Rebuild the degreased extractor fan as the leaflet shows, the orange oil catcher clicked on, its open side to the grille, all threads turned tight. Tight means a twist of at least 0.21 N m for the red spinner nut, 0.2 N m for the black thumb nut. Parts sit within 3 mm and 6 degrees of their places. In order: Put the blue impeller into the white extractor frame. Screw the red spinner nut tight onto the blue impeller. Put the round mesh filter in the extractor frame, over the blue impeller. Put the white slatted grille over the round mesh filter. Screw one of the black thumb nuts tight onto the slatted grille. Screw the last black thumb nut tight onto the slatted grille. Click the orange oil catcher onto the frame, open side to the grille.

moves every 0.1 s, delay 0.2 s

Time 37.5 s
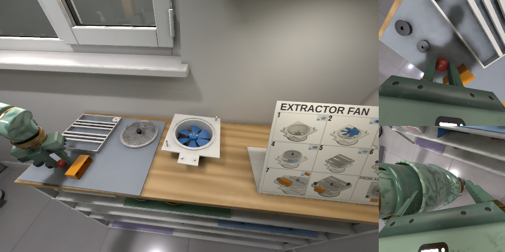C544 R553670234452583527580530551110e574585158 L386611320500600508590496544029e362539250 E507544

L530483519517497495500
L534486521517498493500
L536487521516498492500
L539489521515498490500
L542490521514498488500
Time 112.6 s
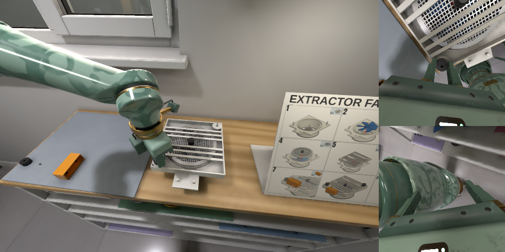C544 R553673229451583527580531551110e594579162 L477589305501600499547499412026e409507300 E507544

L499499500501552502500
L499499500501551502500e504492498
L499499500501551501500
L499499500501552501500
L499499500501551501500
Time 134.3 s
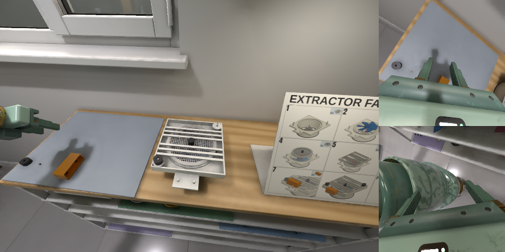C544 R553673229451583527580531551110e594579162 L382582330501587550596485523042e361550235 E507544

L466512485484489499500
L470515486484490498500
L473517486484490498500
L476519487484491497500
L481522488484491497500
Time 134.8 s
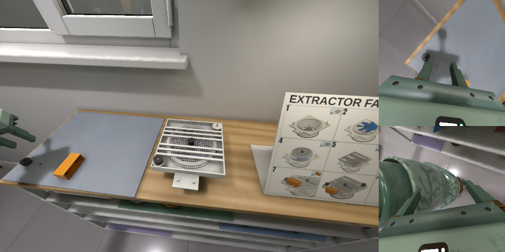C544 R553673229451583527580531551110e594579162 L364590322496597522589493545042e361546238 E507544

L487521491487492497500
L493516494490495498500
L497510497494497499500
hold
hold
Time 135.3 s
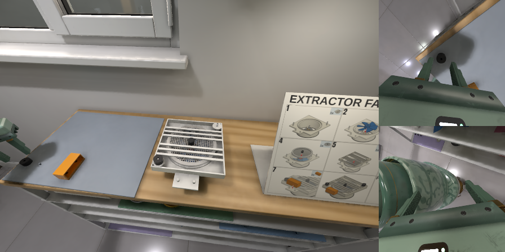C544 R553673229451583527580531551110e594579162 L357600318500600500583500556042e361542245 E507544

L500499500500500500500
hold
hold
L501509499
L501518499
L500520500
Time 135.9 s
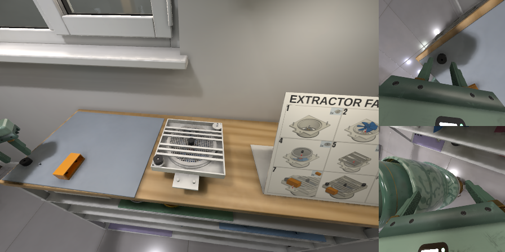C544 R553673229451583527580531551110e594579162 L357601318500600500583500556042e361542246 E507544

L500517500
L500510500
L500502500
hold
L500499499500500500460
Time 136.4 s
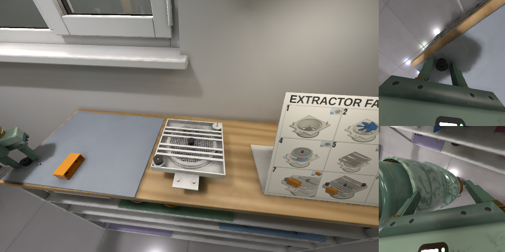C544 R553673229451583527580531551110e594579162 L357609318500600500583500556042e361542247 E507544

L500499500500500500460
L500500500500500500474
hold
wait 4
L501488500502500501500
L504477502505499501500e500505489
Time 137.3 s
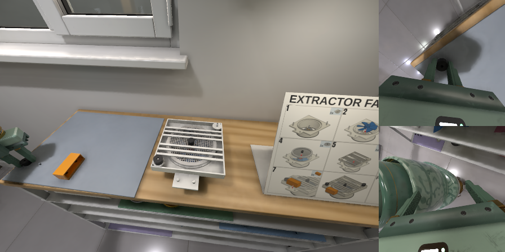C544 R553673229451583527580531551110e594579162 L357609318500600500583500556026e361542247 E507544

L516471507510498501500e499509485
L528471513515497502500
L538473517518497500500
L544478518518497498500
L548483519517497495500
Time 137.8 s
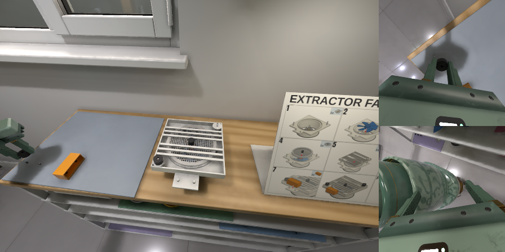C544 R553672229451583527580531551110e594579162 L366596322497598518581492558026e361546239 E507544

L551485520517497493500e501505501
L553487519516498491500e501504505
L553488518514499489500e500499507
L554490517511499487500
L555491516509499486500
